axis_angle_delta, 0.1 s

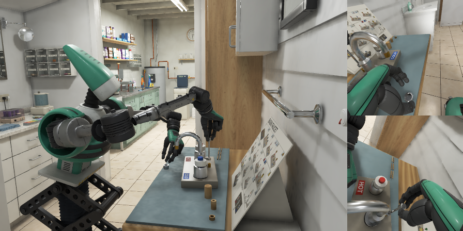R 621 1 174, 0 3 -100, 41 91 3, 8, tips 15 35 124, 23 59 125, 6 56 125, -10 43 56, -22 42 51. L 421 45 60, -31 -27 -91, -59 80 -4, 43, tips 15 -18 124, 24 -76 125, 6 -76 125, -10 -40 66, -21 -39 59. Base. Camera 713 -1161 470, -20 96 -17, 98 20 -2

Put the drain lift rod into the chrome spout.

right position: 0.0 0.0 -0.6; rotation: 0.36 -0.71 -0.60 0.1; gripper: 0.0; thumb: 0.1 1.2 -0.4; index: -0.1 -0.6 -0.2; middle: 0.0 -0.6 -0.3; ring: 0.0 0.0 0.0; little: 0.1 0.0 0.0
left position: 0.0 0.0 0.0; gripper: 4.3; thumb: 0.1 0.0 0.0; index: 0.0 0.1 0.0; middle: 0.0 -0.1 0.0; ring: 0.0 0.0 0.0; little: 0.0 0.0 0.0
base: 0.0 0.0 0.0
